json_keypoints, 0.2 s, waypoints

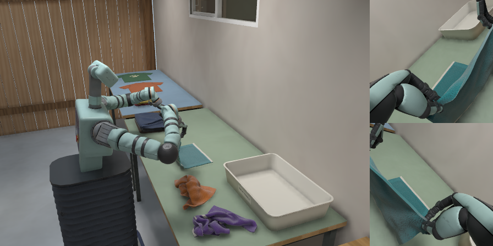R 459 -135 222, -10 18 -98, 97 24 -6, 0, tips 15 37 103, 18 50 104, 3 37 105. L 462 97 221, -11 -17 -98, -96 27 6, 1, tips 13 -30 105, 18 -42 105, 3 -44 105. Base. Camera -77 -1568 939, 34 86 -38, 93 -38 -3
{"right": {"points": [471.7, -155.6, 339.5, 449.5, -136.9, 222.7, 468.9, -132.1, 221.4], "thumb": [15.4, 37.4, 103.0], "index": [18.1, 50.3, 103.8], "middle": [3.1, 37.1, 104.8]}, "left": {"points": [474.4, 117.7, 339.0, 451.6, 99.9, 222.0, 471.4, 94.3, 220.8], "thumb": [13.4, -29.5, 105.4], "index": [18.5, -41.9, 105.5], "middle": [3.2, -43.5, 105.0]}, "base": [0.0, 0.0, 0.000]}

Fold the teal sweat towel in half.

{"right": {"points": [489.4, -152.1, 324.5, 467.2, -133.4, 207.7, 486.6, -128.6, 206.4], "thumb": [16.6, 61.1, 89.0], "index": [16.8, 37.2, 98.0], "middle": [5.0, 27.5, 98.5]}, "left": {"points": [485.6, 118.5, 324.0, 463.1, 100.7, 207.0, 482.3, 95.2, 205.9], "thumb": [17.0, -63.9, 87.8], "index": [14.1, -18.6, 92.6], "middle": [4.0, -34.5, 99.9]}, "base": [-0.1, -0.7, 0.000]}
